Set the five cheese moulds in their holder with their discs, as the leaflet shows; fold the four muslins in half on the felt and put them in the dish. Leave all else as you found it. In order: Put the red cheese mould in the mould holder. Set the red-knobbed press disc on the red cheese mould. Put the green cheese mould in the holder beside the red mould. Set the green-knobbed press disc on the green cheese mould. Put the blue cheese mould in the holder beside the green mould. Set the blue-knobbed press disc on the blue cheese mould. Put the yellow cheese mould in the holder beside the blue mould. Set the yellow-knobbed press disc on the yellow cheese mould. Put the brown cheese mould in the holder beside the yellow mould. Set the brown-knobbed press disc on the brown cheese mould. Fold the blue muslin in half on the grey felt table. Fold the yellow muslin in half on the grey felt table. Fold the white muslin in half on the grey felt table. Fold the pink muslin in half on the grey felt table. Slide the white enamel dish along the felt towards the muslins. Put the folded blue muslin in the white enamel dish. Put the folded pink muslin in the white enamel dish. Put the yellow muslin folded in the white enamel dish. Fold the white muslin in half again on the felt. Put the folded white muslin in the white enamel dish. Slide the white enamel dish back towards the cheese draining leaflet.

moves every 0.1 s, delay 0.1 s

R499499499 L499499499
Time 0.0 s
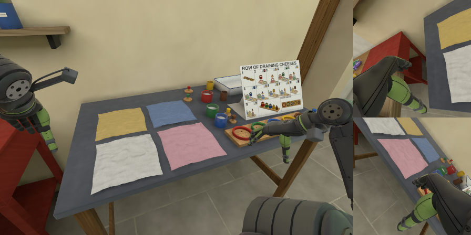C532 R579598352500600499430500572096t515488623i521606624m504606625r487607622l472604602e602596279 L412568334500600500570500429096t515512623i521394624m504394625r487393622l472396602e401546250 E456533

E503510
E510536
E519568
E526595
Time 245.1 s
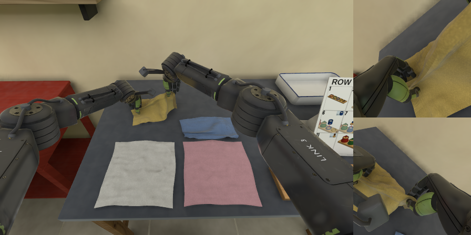C545 R491612398500600500488500599000t516542622i520556626m505556625r487550622l473552609e543558314 L451638399500600501510501401030t515473623i521434624m504421625r488432622l472430609e420566309 E500546

Lt500503501i500500501
Li500499501
Lt500498500i500501500m500505500
Lt500494499i500504499m500506500r500501500l500501500
Lt500493499i500505499r500502500
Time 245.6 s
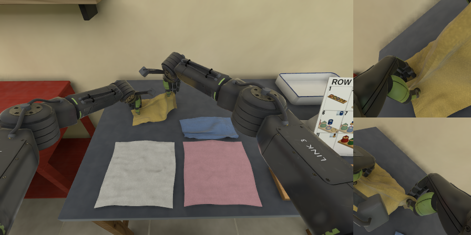C545 R491612398500600500488500599000t516542622i520556626m505556625r487550622l473552609e543558314 L451638399500600501510501401032t515475624i521434625m504423625r488433622l472432609e420566309 E500546

Lm500506499
Lt500496499i500503500m500507499r500502500l500502500
Lt500497499
Li500502500r500502500l500502500
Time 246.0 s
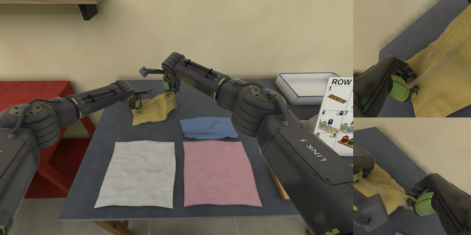C545 R491612398500600500488500599000t516542622i520556626m505556625r487550622l473552609e543558314 L451638399500600501510501401022t515468623i521438624m504425625r488435622l472433609e420566309 E500546

Lt501495499i500503499m500506499l500502500
Lt501489497i500506498m500507499
Lt501489497i500507498m500507499r500501500
Lt501491497m500506499r500502500l500502500
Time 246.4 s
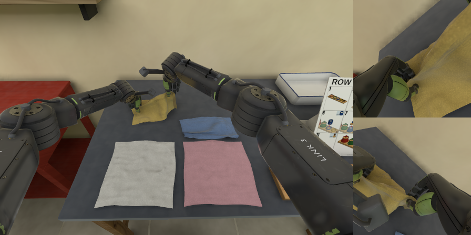C545 R491612398500600500488500599000t516542622i520556626m505556625r487550622l473552609e543558314 L451638399500600501510501401012t516463621i521442624m504429624r488437622l472435609e420566309 E500546

Lt500494498i499505499m500505499r500503500l500503500
Lm500504500
Lt501494498i499506499m500504500r500502500
Lt501493498i500506498m500504500r500502500l501502500
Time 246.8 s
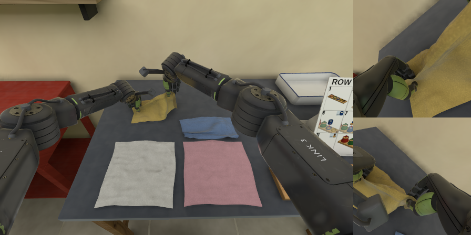C545 R491612398500600500488500599000t516542622i520556626m505556625r487550622l473552609e543558314 L451638399500600500510500401005t516459621i520444624m504434624r488440622l472438609e420566309 E500546

Lt501492497i500507498r500503500
Lt501491497m501504499l500502500
Ll500502500
Li500508498m500503500r500502500
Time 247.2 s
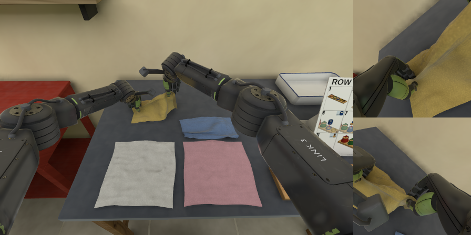C545 R491612398500600500488500599000t516542622i520556626m505556625r487550622l473552609e543558314 L451638399500600500510500401003t516459621i521445624m504438624r488442622l472440609e420566309 E500546

Lt501490497m500502500
Li500509497m500502500l500501500
Lt501489497i499510497m500502500r500502500l500502500
Lt501489496m500502500
Lt501488496r500502500l500502500
L501501498i499512496m500503499r500502500l500502500
L500498498t501487495r500502500
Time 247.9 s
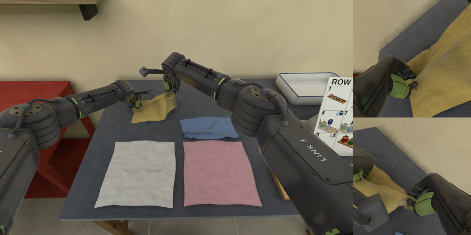C545 R491612398500600500488500599000t516542622i520556626m505556625r487550622l473552609e543558314 L451638399500600500510500401001t516458622i521445625m504441624r488445622l472444609e420566309 E500546

L500494498
L499489498i500513495m500503499r500502500l500501500
L498483498500501500500
L497482498500502500500t501486494l500501500e495489499
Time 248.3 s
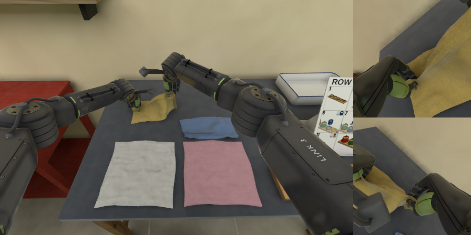C545 R491612398500600500488500599000t516542622i520556626m505556625r487550622l473552609e543558313 L451636399500600500510500401000t516459622i521445626m504442624r488447622l472445609e419565309 E500546

L496482498500503500500
L496483498500503500500
L495484498500503500500
L494483498500504500500
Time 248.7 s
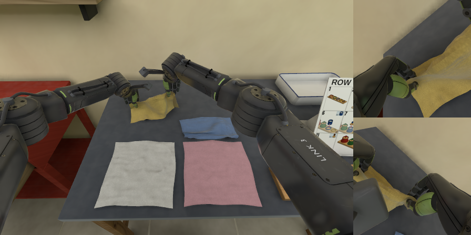C545 R491612398500600500488500599000t516542622i520556626m505556625r487550622l473552609e543558314 L449629399500600500507500400000t517459622i522445626m504442624r488448622l472446609e416560308 E500546

L493483498500503500500
L494483498500503500500
L495484498500504500500
L493485498500504500500
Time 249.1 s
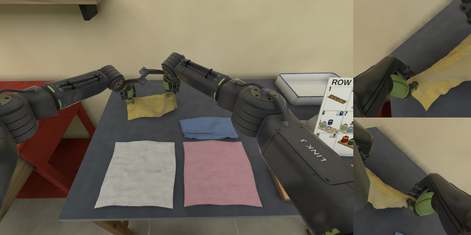C545 R491612398500600500488500599000t516542622i520556626m505556625r487550622l473552609e543558313 L446622398500600500501500400000t517459622i522445626m504442624r488448622l472446609e412557307 E500546

L493485498500503500500
L492484499500503500500
L492485498500503500500
L493488498501503500500
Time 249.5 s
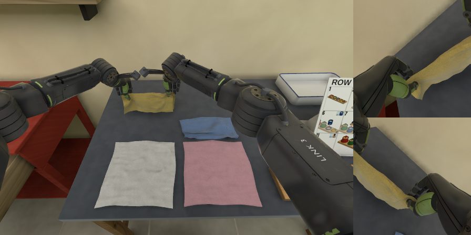C545 R491612398500600500488500599000t516542622i520556626m505556625r487550622l473552609e543558313 L443616398500600500496500400000t517459622i522445626m504442624r488448622l472446609e409555305 E500546

L496491498
L497494499500501501500
hold
hold
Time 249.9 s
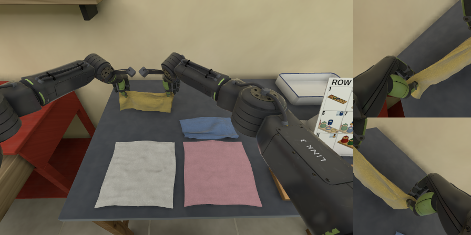C545 R491612398500600500488500599000t516542622i520556626m505556625r487550622l473552609e543558314 L441613398500600500493500400000t517458622i523445626m504442624r488448622l472446609e407554305 E500546

hold
hold
hold
hold
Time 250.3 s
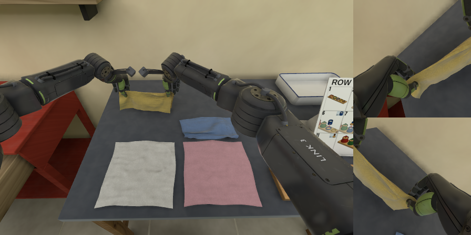C545 R491612398500600500488500599000t516542622i520556626m505556625r487550622l473552609e543558313 L441613398500600500493500400000t517458622i523445626m504442624r488448622l472446609e407554305 E500546

hold
hold
hold
hold
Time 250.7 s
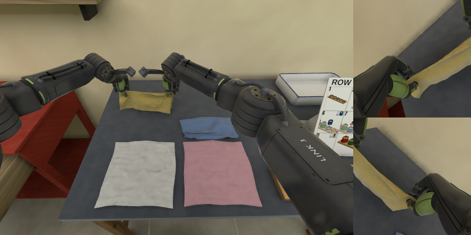C545 R491612398500600500488500599000t516542622i520556626m505556625r487550622l473552609e543558313 L441613398500600500493500400000t517458622i523445626m504442624r488448622l472446609e407554305 E500546

hold
hold
hold
hold
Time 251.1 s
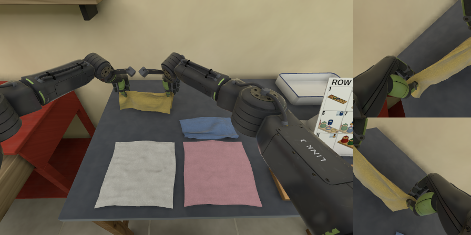C545 R491612398500600500488500599000t517542622i520556626m505556625r487550622l473552609e543558313 L441613398500600500493500400000t517458622i523445626m504442624r488448622l472446609e407554305 E500546

R504502496 L500503497
R504505493e506500501 L500507495
R504507489 L499510492e497502498
R503507486 L499511489
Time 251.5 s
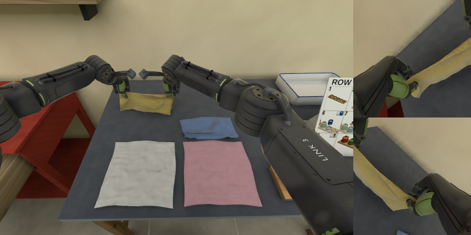C545 R491613397500600501488499599000t516542622i520556626m505556625r487550622l473552609e545558314 L441615397500600500492500400000t517458622i523445626m504442624r488448622l472446609e406554304 E500546

R503507483 L499509486
R504507482 L499508484
R504506482 L499506482
R504506482 L498506481
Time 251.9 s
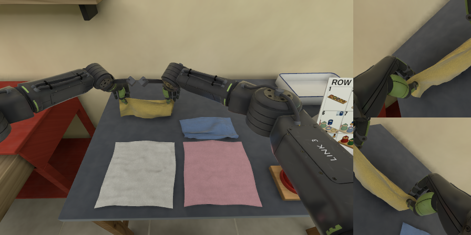C545 R491616390500600501488499599000t517542622i520556626m505556625r487550622l473552609e552559314 L441619392500600500492500400000t517458622i523445626m504442624r488448622l472446609e402555302 E500546

R504506483 L498507482
R504508484 L498507483
R504509484 L498508484
R504510484 L498509484
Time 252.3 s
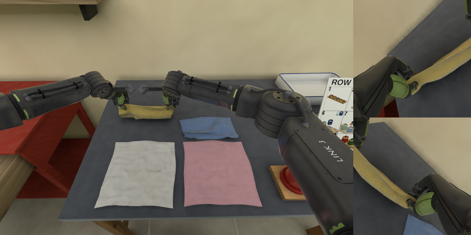C545 R491620384500600501488499599000t517542622i520556626m505556625r487550622l473552609e557560314 L441622385500600501492501400000t517458622i523445626m504442624r488448622l472446609e397556298 E500546

R505511485 L498510484
R505511486 L498510484e493500494
R504511485499500500500e506503499 L498510484e494501495
R504511485 L498510485
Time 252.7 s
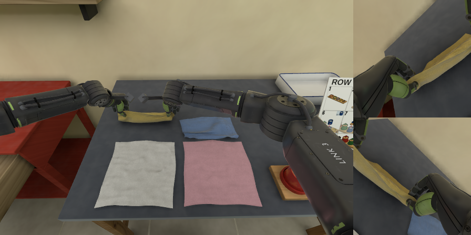C545 R492624378500600501488499599000t517542622i520556626m505556625r487550622l473552609e561563314 L441626378500600501492501400000t517458622i523445626m504442624r488448622l472446609e394556295 E500546

R505510486 L498510485
R505511485 L498511485
R504511485 L498510485
R505511486 L498510484
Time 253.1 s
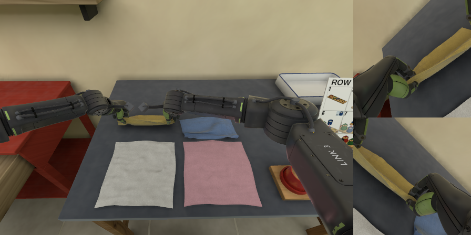C545 R492629372500600500487500599000t517542622i520556626m505556625r487550622l473552609e563565313 L441630372500600500492500400000t517458622i523445626m504442624r488448622l472446609e391558293 E500546

R505511486 L497510484
R504511486 L497510485
R504509489 L497508488
R505506492 L498505491500499500500
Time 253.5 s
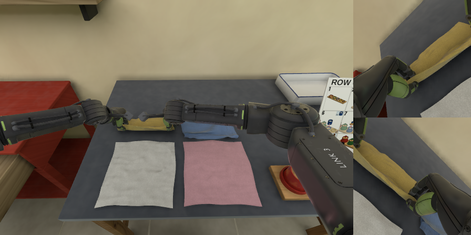C545 R492633366500600500487500599000t517542622i520556626m505556625r487550622l473552609e565568312 L441635366500600500492500400000t517458622i523445626m504442624r488448622l472446609e388561290 E500546

R505503495 L498503495
hold
L497500499
hold
Lt500487495
Rt500506497i500494497m500500499r500505501l499505501 Lt499494497i498506497m500499500r499496500l500496500
Rt499492501i501505499m499508500r500514501l499512501 Lt498508501i498494499m500492501r499489500l499489501
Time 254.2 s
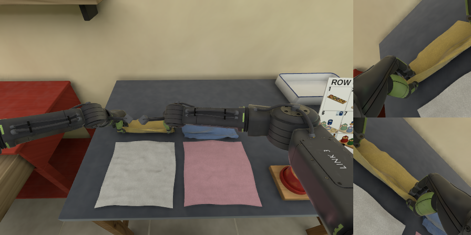C545 R492635365500600500487500599000t517542622i520556626m505556625r487550622l473552609e566569312 L441636365501600500493501400000t517458622i523445626m504442624r488448622l472446609e387561289 E500546

Rt498482502i500513500m499513501r500517500l499517500 Lt498517502i499486500m500488502r500485500l501487500
Rt498480503i500515501m500513501l500514499 Lt498519502i499485500m500489501r501489499l500489500
Rt499487502i500510501r500509499l500509499 Lt499513501r501491500l501492499
Rm500503500l501505500 Lt500505500i500497500m500498500l500494500
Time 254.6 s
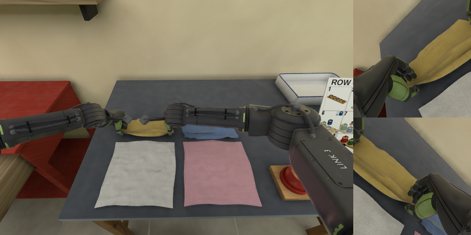C545 R493635365500600500488500599025t515528624i521567625m504568625r487566622l472568610e566569312 L440636365500600500493500400025t515472624i521433626m504432625r488435622l472434610e387561289 E500546

hold
hold
Rt500501500
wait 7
R500500496 L502499496
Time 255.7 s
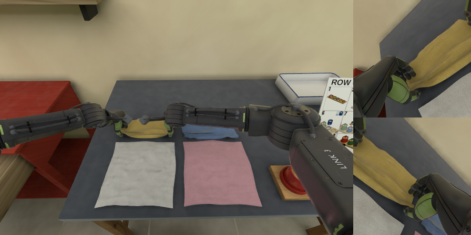C545 R493635365500600500488500599032t515523625i521571626m504571625r487571621l473573610e566569312 L440636365500600500493500400032t515477624i521430625m504430625r488430622l472428610e387561289 E500546

R500500492e499498501 L502500492
R500500487 L502500487
R500499484 L502499484
R500498484 L501497484
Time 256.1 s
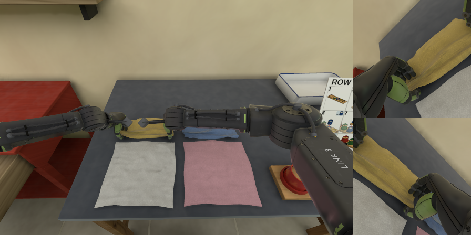C545 R492635361500600500488500599032t515523625i521571626m504571625r487571621l473573610e567568312 L441636361500600500493500400032t515477624i521430625m504430625r488430622l472428610e386562287 E500546

R501495486 L501495486e495495495
R501490490 L501490491
R501484494 L501484494
R501482496 L501482495
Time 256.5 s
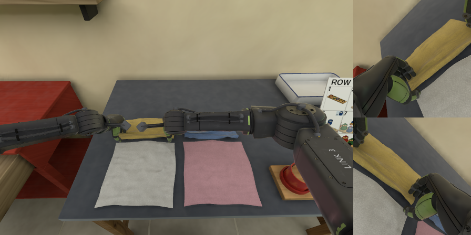C545 R492632357500600501488499599032t515523625i521571626m504571625r487571621l473573610e569568312 L441633356500600501493501400032t515477624i521430625m504430625r488430622l472428610e384560285 E500546

R501482496 L500482496
R501483496 L501483496
R501483496 L501483496
R501486497e499490502 L501485497
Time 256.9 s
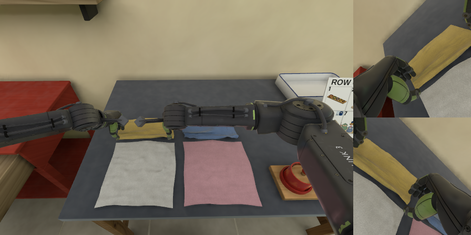C545 R492625355500600500488500599032t515523625i521571626m504571625r487571621l473573610e570564312 L441626355500600501493501400032t515477624i521430625m504430625r488430622l472428610e382557283 E500546

R501490498 L501489498
R501495498 L501494498
R501497499
hold
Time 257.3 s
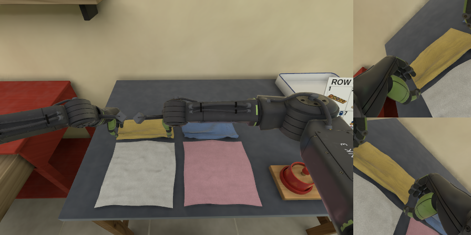C545 R492622355500600500488500599032t515523625i521571626m504571625r487571621l473573610e571561313 L441623354500600500493500400032t515477624i521430625m504430625r488430622l472428610e381556282 E500546

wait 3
B496500500
B484500500
B468500500
B455500500
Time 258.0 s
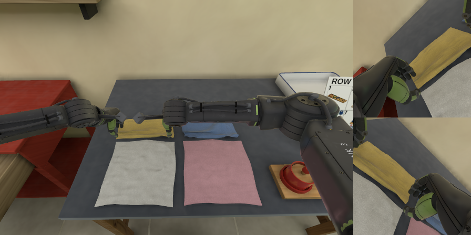C545 R492622354500600500488500599032t515523625i521571626m504571625r487571621l473573610e571561311 L441623353500600500493500400032t515477624i521430625m504430625r488430622l472428610e381555280 E500546

B451500501
B457500501
B470500500
B487500500
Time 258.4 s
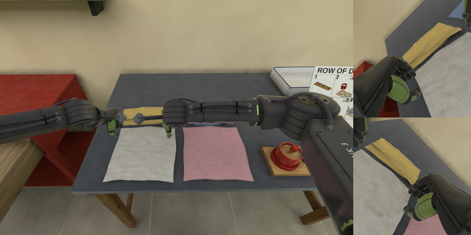C545 R492620355500600501488499599032t515523625i521571626m504571625r487571621l473573610e571561315 L441622355500600501493501400032t515477624i521430625m504430625r488430622l472428610e381556284 E500546

hold
hold
hold
hold
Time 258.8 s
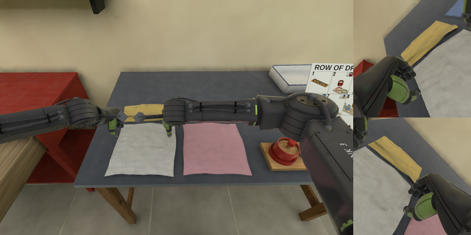C545 R492622355500600500488500599032t515523625i521571626m504571625r487571621l473573610e570561312 L441623355500600500493500400032t515477624i521430625m504430625r488430622l472428610e381556282 E500546

hold
hold
hold
hold
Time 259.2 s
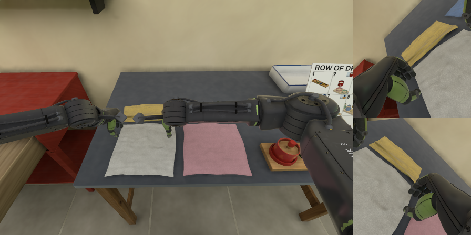C545 R492621355500600501488499599032t515523625i521571626m504571625r487571621l473573610e571561313 L441622354500600501493501400032t515477624i521430625m504430625r488430622l472428610e381556283 E500546

hold
R501500498t500495500i500505500m500505500r500505500l500505500 L501500498t500506500i500494500m500494500r500493500l500493500
R501501496t500483500i500517500m500516500r500517500l500516500 L501500496t500518500i500482500m500484500r500487500l500482499
R501502496500501500500t500472500i500527500m500522501r500522502l499525495 L501502496t500529501i500471500m500474501r500477501l499476496
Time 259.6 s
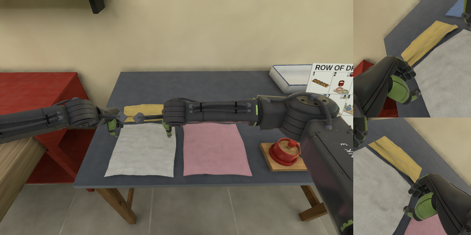C545 R492622354500600500488500599034t515523625i521572626m504571625r487572621l473574610e571561313 L441623354500600500493500400034t515478624i521429626m504429625r488428622l472426610e381556282 E500546

R501503496t500473499i500527499m500527500r500529500l500524492 L501503496t500529499i500471498m500477501r500476501l500480494
R501504495t500479498m500522500 L501504496500501500500i500482498m500479499r500480499l501487495
R501505495i500509498m500513499 L501504495m500488499r500487498l501493497
R501504495500501500500i500503499r500504499l499505497 L501504495r500492499
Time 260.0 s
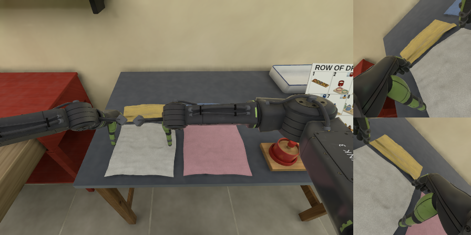C545 R492624353500600500488500599095t515492624i521603625m504601626r487603622l473600605e571562313 L441625353500600500493500400096t515509624i521396624m504400626r488401623l472401605e381557282 E500546

R500504495 L501504495l500498499
R500504495500501500500 L501504495500501500500
R501504495 L501504495
R501504495500501501500 L501504495
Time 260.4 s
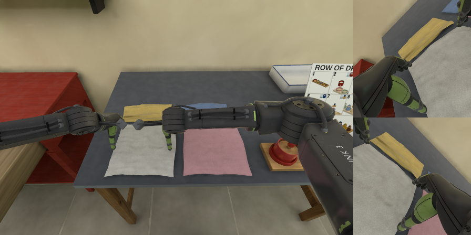C545 R492626351501600500490500599096t515488623i521606624m504606625r487606621l473601604e570564313 L441627351500600500492500400096t515512623i521394624m504394626r488393622l472397603e380558281 E500546

R501504495 L501504495
R501504495500501500500 L501504496l500499500
R501505495 L501503496500501501500
R500505495 L501503495
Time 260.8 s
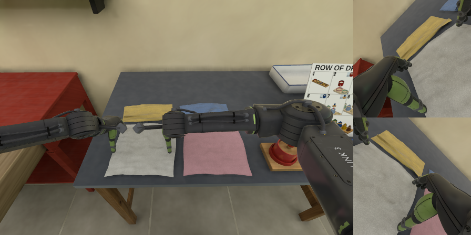C545 R492628350500600500491500600096t515488623i521606624m504606625r487607621l472601604e570566312 L441629350500600500491500400096t515512623i521394624m504394626r488393622l472396602e380559280 E500546

R500504495500501500500 L501504495
R501504495 L501504495
R501504495 L501504496500501500500
R501504495500501500500 L501504495
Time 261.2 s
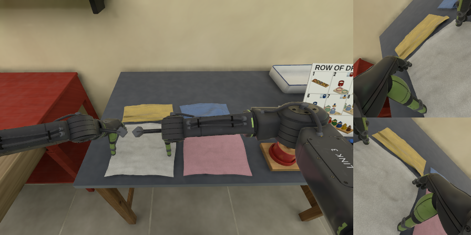C545 R492631348500600500492500600096t515488623i521606624m504606625r487607621l473601604e570567312 L441631348500600500490500400096t515512623i521394624m504394626r488393622l473397603e380560280 E500546

R501504495 L501504495
R500503496 L501503496
R501502497 L501502497
hold
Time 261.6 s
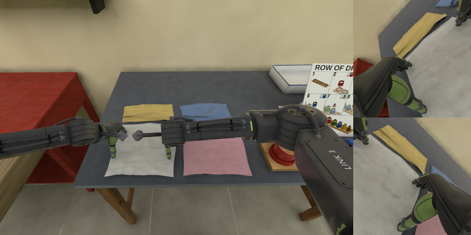C545 R492633346500600500493500600096t515488623i521606624m504606625r487607621l472601604e569569312 L441633346500600500490500401096t515512623i521394624m504394626r488393622l473397603e380561279 E500546

hold
hold
R500500500 L501500500
R500502500 L501502500
R501504500 L501504500
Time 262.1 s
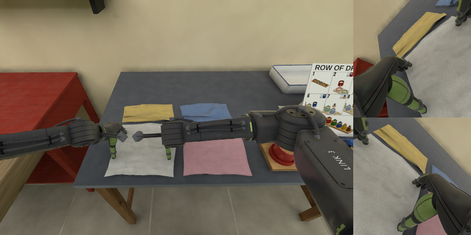C545 R492633346500600500493500600096t515488623i521606624m504606625r487607621l473601604e569569312 L441634346500600500490500401096t515512623i521394624m504394626r488393622l473397603e380561279 E500546

R501505500e499500500 L502505500
R501506500 L502505500
R501506500 L501505501
R501505500 L501504500
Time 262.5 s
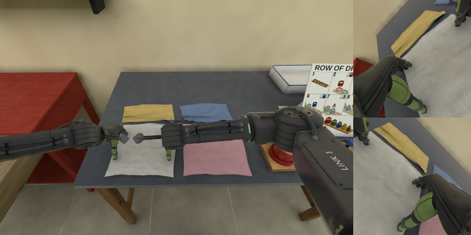C545 R492636347500600500493500600096t515488623i521606624m504606625r487607621l472601604e569570312 L441637347500600500490500401096t515512623i521394624m504394626r488393622l473397603e380562280 E500546

R501503500 L501502500
R501501499 L501501499
hold
Rm501501500
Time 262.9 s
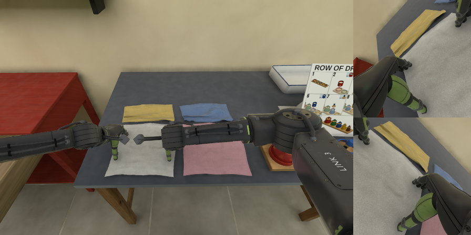C545 R492638347500600500493500600096t515488623i521606624m504606625r487607621l472601604e569571312 L441638347500600501490501401096t515512623i521394624m504394625r488393622l473397603e381563280 E500546

hold
Rt500510501i500495501m501494500r500493500l500494503 Lt500495501i500505501m500506500r500506500l500505503
Rt500517501i500489501m500488500r500487500l500489505 Lt500489501i500512501m500512500r500512500l500510505
Rt500515501i500486501m500487500r500488500l500489505 Lt500485501i500514501m500512500l500510505
Rt500513500i500488500m500487500r500488500l500488502 Lt500486501i500511500m500513501r500510499l500511503
Rt500514500i500489500m500487501r500488500l500488501 Lt500487501i500511500m500513501r500511500l500511502
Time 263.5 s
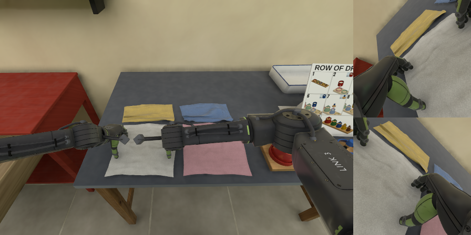C545 R492638347500600501493499600081t515501624i521595626m504600625r487595621l473591608e569571311 L441638347500600501490501401086t515504624i521406626m504400625r488403622l473406607e381563280 E500546

Rt500514500i500489500m500487501r500488500l500489500 Lt500487500i500511500m500513500r500511500l500514501
Rt500513500i500489500m500487500r500488500l500497500 Lt500489500i500511500m500512500r500512500l500505500
Rt500504500i500490500m500488500r500495500l500497500 Lt500490500i500510500m500512500r500512500l500504500
Rt500503500i500495500m500488500r500495500 Lt500489500i500505500m500512500r500505500l500502500
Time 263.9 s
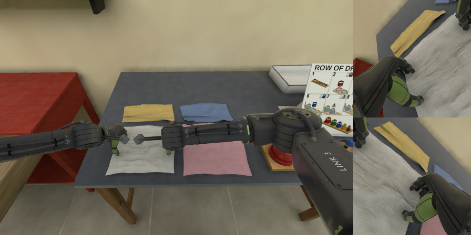C545 R492637347500600501493499600055t515515624i521581626m504589625r487581621l473578610e568571312 L441638347500600500489500401062t515492625i521419626m504411625r488416622l473421610e381563280 E500546

Ri500497500m500489500r500497500 Li500504500m500512500r500505500
Rt500503500m499500500 Lt501498500i500503500m500501500l500503500
Rt500501500i500498500m500499500r500496500l500498500 Lt501493499i500507499m500501499r500505500l500504500
Rt501506499i500495499m500498499r500496500l500497500 Lt501490499i500508499m500502500r500505500l500504500
